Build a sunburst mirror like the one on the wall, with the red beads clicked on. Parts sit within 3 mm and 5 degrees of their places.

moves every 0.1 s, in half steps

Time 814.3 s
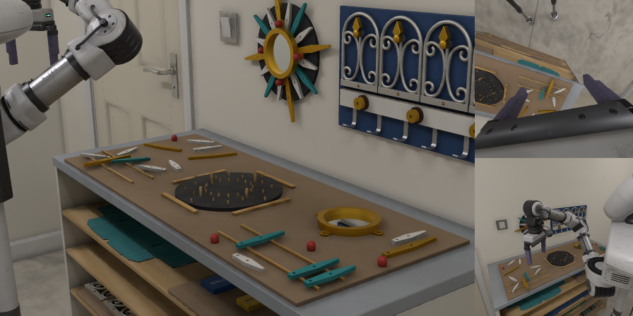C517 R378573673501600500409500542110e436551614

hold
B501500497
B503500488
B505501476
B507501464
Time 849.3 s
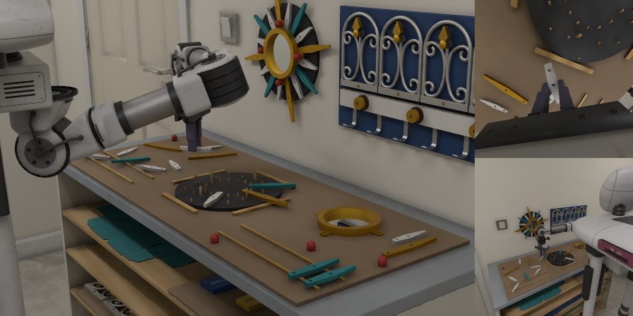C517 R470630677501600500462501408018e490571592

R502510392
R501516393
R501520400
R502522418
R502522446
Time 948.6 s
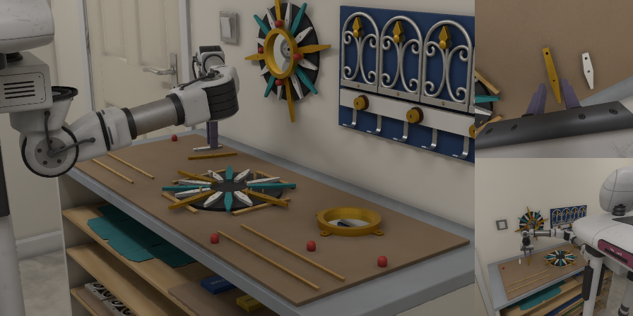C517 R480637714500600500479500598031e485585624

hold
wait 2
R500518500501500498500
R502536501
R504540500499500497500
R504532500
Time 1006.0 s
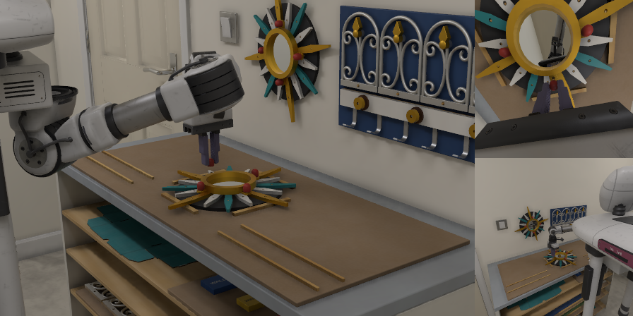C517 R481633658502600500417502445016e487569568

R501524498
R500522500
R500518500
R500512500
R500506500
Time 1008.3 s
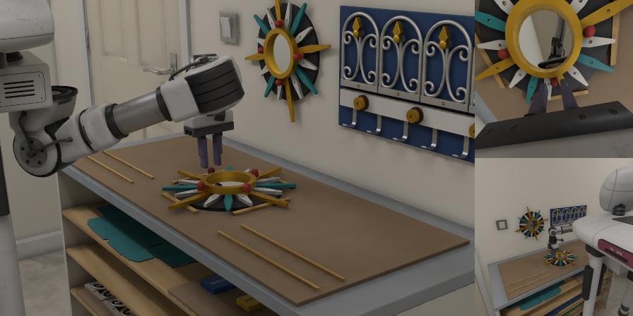C517 R481634657502600499417501445023e487568569

hold
hold
hold
R500504500
R500510500
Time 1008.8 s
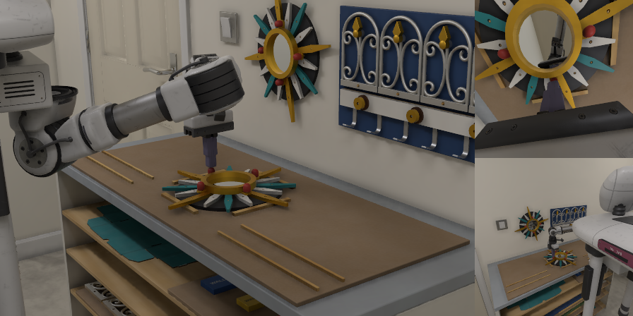C517 R481635657502600499417501445000e487569569

R500516500
R500520500
R500526500
R500532500
R500534500
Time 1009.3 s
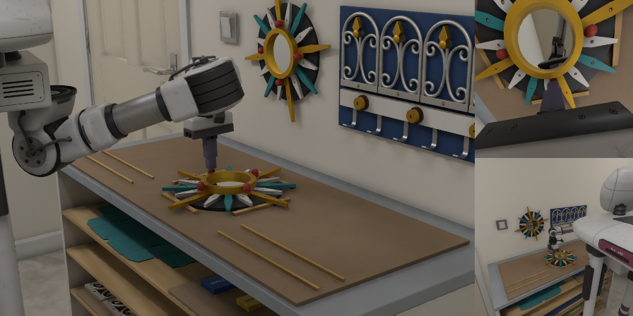C517 R481636657503600500417502445000e487569569

hold
hold
R500516500
R500500496
R496482479
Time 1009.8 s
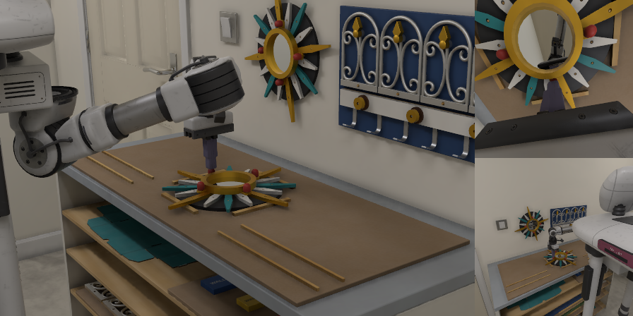C517 R481635657502600499417501445000e487569569

R492468455
R487470422e473494418
R483488401
R482510402
R484522418500500500500
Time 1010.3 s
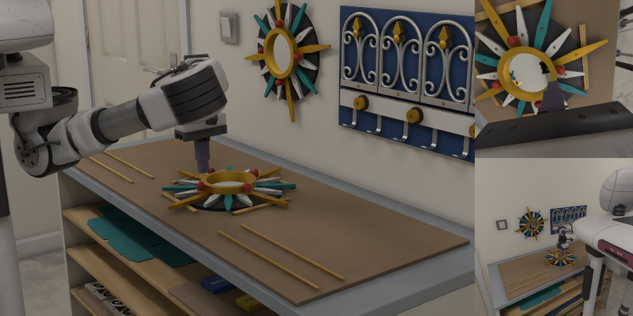C517 R477632636503600499417502445000e479568548

R491526450
R496526481
R499524497
R500524500
R500528500
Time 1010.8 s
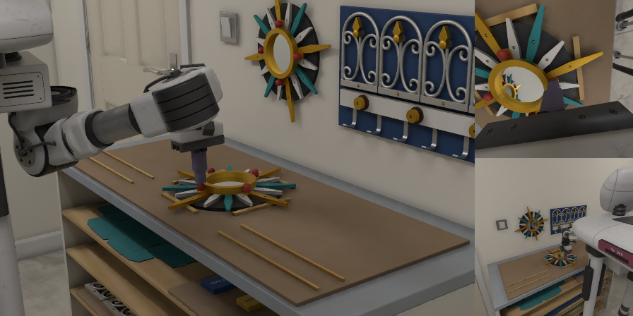C517 R476636631503600500417503445000e477570542

R500532500
R500534500
hold
hold
R500516500
R504500500
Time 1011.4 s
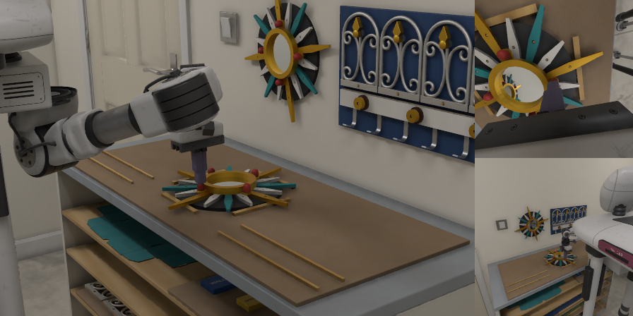C517 R476636631503600499417502445000e476570542

R521482496
R545468492
R576472486e498508486
R598488482e503520488
R598510480
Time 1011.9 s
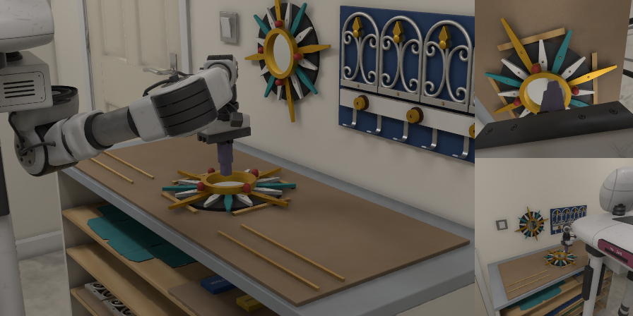C517 R493631628502600499417501445000e476571540

R583522484
R550526491
R519526497
R503524499
R500524500
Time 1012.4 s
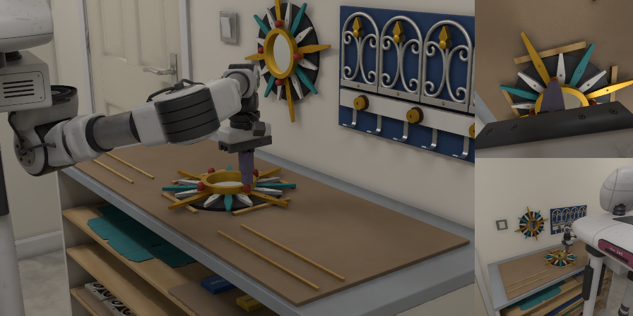C517 R502635626503600499417502445000e477575540

R500530500
R500534500
hold
hold
R500516500
